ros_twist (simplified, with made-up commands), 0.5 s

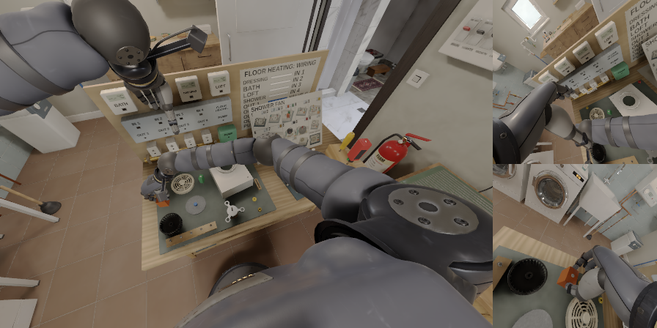R 528 139 110, 0 0 -100, 34 94 0, 16, tips 15 26 124, 16 70 125, 6 44 63, -10 41 57, -22 41 52. L 514 -21 460, 0 0 -100, -100 0 0, 96, tips 15 12 123, 21 -106 124, 4 -106 125, -13 -107 122, -28 -104 102. Base. Head -27 53. Camera 117 -33 714, 54 -28 -79, -45 -89 0

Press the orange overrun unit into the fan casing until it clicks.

right_twist: {linear: {x: -0.027, y: -0.113, z: 0.037}, angular: {x: 0.02, y: 0.01, z: -0.52}}
right_gripper: {position: 0.002}
right_thumb: {thumb_x: 0.000, thumb_y: 0.000, thumb_z: 0.000}
right_index: {index_x: 0.000, index_y: 0.000, index_z: 0.000}
right_middle: {middle_x: 0.000, middle_y: 0.000, middle_z: 0.000}
right_ring: {ring_x: 0.001, ring_y: 0.003, ring_z: -0.002}
right_little: {little_x: 0.000, little_y: 0.000, little_z: 0.000}
left_twist: {linear: {x: 0.000, y: 0.000, z: 0.000}, angular: {x: 0.00, y: 0.00, z: 0.00}}
left_gripper: {position: 0.096}
left_thumb: {thumb_x: 0.000, thumb_y: 0.000, thumb_z: 0.000}
left_index: {index_x: 0.000, index_y: 0.000, index_z: 0.000}
left_middle: {middle_x: 0.000, middle_y: 0.000, middle_z: 0.000}
left_ring: {ring_x: 0.000, ring_y: 0.000, ring_z: 0.000}
left_little: {little_x: 0.000, little_y: 0.000, little_z: 0.000}
cmd_vel: {linear: {x: 0.000, y: 0.000}, angular: {z: 0.000}}
head: {pan: 0.00, tilt: 0.00}
